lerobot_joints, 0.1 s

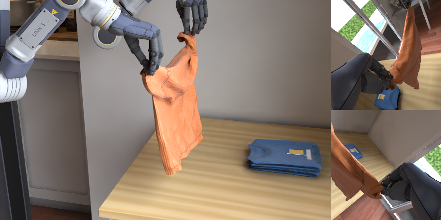R joints 47 21 -33 116 37 -88 -21, 475 -218 404, 19 8 -98, 89 42 21, 0, tips 13 45 125, 24 52 126, 3 45 124, -12 47 122, -28 49 110. L joints 9 27 10 103 44 -107 -52, 475 176 403, 12 -17 -98, -56 80 -21, 0, tips 13 -41 124, 23 -50 126, 4 -53 125, -13 -47 121, -27 -49 109. Torso joints 810. Base. Camera 789 -1219 707, -25 90 -36, 96 26 -1
{"right_j1.pos": 46.6, "right_j2.pos": 21.1, "right_j3.pos": -33.0, "right_j4.pos": 116.1, "right_j5.pos": 37.3, "right_j6.pos": -88.0, "right_j7.pos": -21.5, "right_grip.pos": 0, "right_thumb_x.pos": 13.3, "right_thumb_y.pos": 45.0, "right_thumb_z.pos": 124.6, "right_index_x.pos": 23.7, "right_index_y.pos": 52.0, "right_index_z.pos": 126.3, "right_middle_x.pos": 2.8, "right_middle_y.pos": 44.9, "right_middle_z.pos": 124.4, "right_ring_x.pos": -12.4, "right_ring_y.pos": 46.8, "right_ring_z.pos": 122.0, "right_little_x.pos": -28.0, "right_little_y.pos": 49.4, "right_little_z.pos": 109.6, "left_j1.pos": 9.3, "left_j2.pos": 27.2, "left_j3.pos": 10.2, "left_j4.pos": 103.2, "left_j5.pos": 44.4, "left_j6.pos": -107.1, "left_j7.pos": -51.7, "left_grip.pos": 0, "left_thumb_x.pos": 13.0, "left_thumb_y.pos": -40.8, "left_thumb_z.pos": 124.3, "left_index_x.pos": 23.2, "left_index_y.pos": -50.0, "left_index_z.pos": 125.6, "left_middle_x.pos": 4.0, "left_middle_y.pos": -53.4, "left_middle_z.pos": 124.8, "left_ring_x.pos": -12.8, "left_ring_y.pos": -47.4, "left_ring_z.pos": 121.1, "left_little_x.pos": -27.0, "left_little_y.pos": -48.5, "left_little_z.pos": 108.7, "t1.pos": 809.8, "forward.pos": 0.0, "left.pos": 0.0, "turn_left.pos": 0.0}

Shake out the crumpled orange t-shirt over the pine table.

{"right_j1.pos": 46.7, "right_j2.pos": 21.1, "right_j3.pos": -33.0, "right_j4.pos": 116.4, "right_j5.pos": 37.4, "right_j6.pos": -88.3, "right_j7.pos": -21.4, "right_grip.pos": 0, "right_thumb_x.pos": 19.1, "right_thumb_y.pos": 75.8, "right_thumb_z.pos": 109.1, "right_index_x.pos": 18.5, "right_index_y.pos": 32.0, "right_index_z.pos": 117.2, "right_middle_x.pos": 5.3, "right_middle_y.pos": 39.0, "right_middle_z.pos": 120.8, "right_ring_x.pos": -12.4, "right_ring_y.pos": 46.8, "right_ring_z.pos": 122.0, "right_little_x.pos": -27.9, "right_little_y.pos": 49.4, "right_little_z.pos": 109.6, "left_j1.pos": 9.3, "left_j2.pos": 27.1, "left_j3.pos": 10.2, "left_j4.pos": 103.5, "left_j5.pos": 44.4, "left_j6.pos": -107.3, "left_j7.pos": -51.7, "left_grip.pos": 0, "left_thumb_x.pos": 18.6, "left_thumb_y.pos": -70.7, "left_thumb_z.pos": 109.8, "left_index_x.pos": 18.5, "left_index_y.pos": -32.0, "left_index_z.pos": 117.1, "left_middle_x.pos": 4.4, "left_middle_y.pos": -46.4, "left_middle_z.pos": 121.5, "left_ring_x.pos": -12.8, "left_ring_y.pos": -47.3, "left_ring_z.pos": 121.2, "left_little_x.pos": -27.1, "left_little_y.pos": -48.5, "left_little_z.pos": 108.7, "t1.pos": 809.7, "forward.pos": 0.2, "left.pos": 0.0, "turn_left.pos": 0.0}
